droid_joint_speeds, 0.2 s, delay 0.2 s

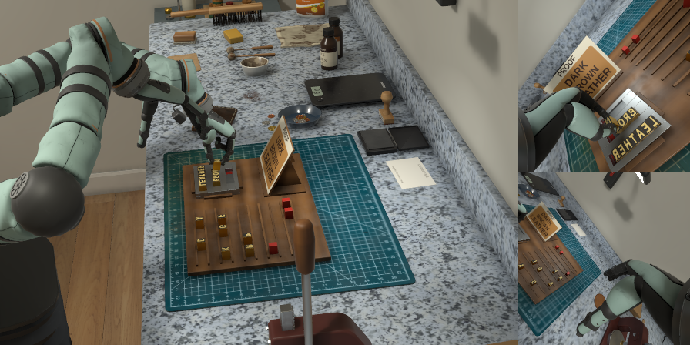R joints 115 84 -60 120 134 -115 103, 419 -206 326, 0 0 -100, 100 0 0, 81, tips 13 -10 103, 18 89 104, 3 90 105. L joints 85 58 -69 98 97 -86 76, 557 160 68, -20 3 -98, -97 17 20, 4, tips 13 -28 105, 13 -51 105, 6 -37 53. Torso joints 238. Base. Camera 260 -1457 952, 20 85 -49, 96 -27 -6

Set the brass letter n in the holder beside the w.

[0.00, -0.01, 0.00, 0.00, 0.00, 0.00, 0.01, 0.00, 0.000, 0.000, 0.000, 0.000, 0.000, 0.000, 0.000, 0.000, 0.000, -0.01, 0.02, 0.01, -0.02, 0.03, 0.00, -0.04, 1.00, 0.000, 0.000, 0.000, 0.000, 0.000, 0.000, 0.000, 0.000, 0.000, 0.000, 0.000, 0.000, 0.00]
